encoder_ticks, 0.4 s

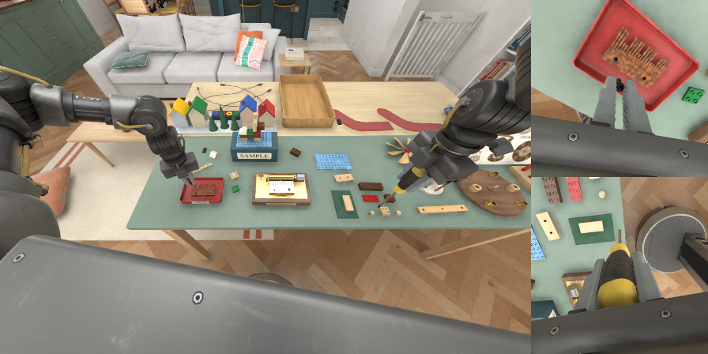R joints 131 42 -125 127 -68 20 -118, 432 -299 296, 0 0 -100, -96 -29 0, 29. L joints 99 51 -121 113 -65 -4 3, 449 366 105, 0 0 -100, 55 -83 0, 10. Torso joints 781. Base. Head 10 54. Camera 122 13 667, 57 10 -81, 17 -98 0
3536,2529,627,3489,1273,2276,710,29,3173,2631,666,3337,1307,2000,2082,10,781,0,0,2048,2162,2667

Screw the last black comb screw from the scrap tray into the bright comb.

3537,2530,626,3489,1273,2276,709,0,3172,2494,739,3362,1256,2029,2622,0,781,0,0,2048,2160,2667
